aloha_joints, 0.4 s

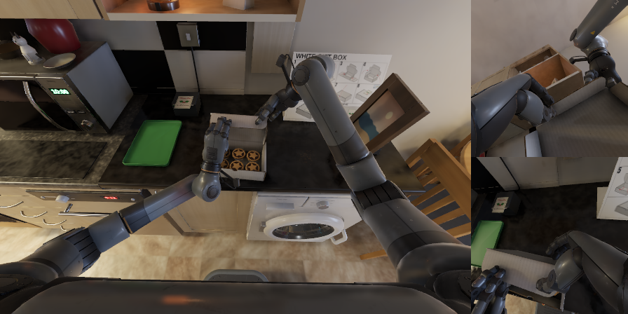R joints 40 28 -17 99 61 -97 72, 594 -72 192, -39 66 -64, 81 -8 -58, 55, tips 17 10 124, 27 82 125, 6 81 125, -13 40 67. L joints 19 36 -51 93 -113 -61 141, 561 35 201, 97 -24 4, 4 -1 -100, 0, tips 17 -39 123, 24 -52 125, 6 -53 123, -14 -43 56. Torso joints 756. Base. Head 1 52. Camera 124 1 589, 61 1 -79, 1 -100 0
[0.323, 0.622, -0.894, 1.615, -1.974, -1.062, 2.467, 0.00, 0.017, -0.039, 0.123, 0.024, -0.052, 0.125, 0.006, -0.053, 0.123, -0.014, -0.043, 0.056, 0.697, 0.488, -0.300, 1.724, 1.072, -1.695, 1.252, 0.57, 0.017, 0.010, 0.124, 0.027, 0.082, 0.125, 0.006, 0.081, 0.125, -0.013, 0.040, 0.067, 0.756, 0.000, 0.000, 0.000, 0.014, 0.914]

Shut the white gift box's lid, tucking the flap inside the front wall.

[0.323, 0.618, -0.894, 1.608, -1.970, -1.058, 2.469, 0.00, 0.022, -0.066, 0.110, 0.023, -0.034, 0.116, 0.006, -0.041, 0.117, -0.013, -0.043, 0.056, 0.710, 0.489, -0.319, 1.717, 1.058, -1.698, 1.247, 0.37, 0.017, 0.017, 0.123, 0.027, 0.080, 0.124, 0.006, 0.078, 0.125, -0.013, 0.040, 0.065, 0.756, 0.000, 0.000, 0.000, 0.014, 0.914]
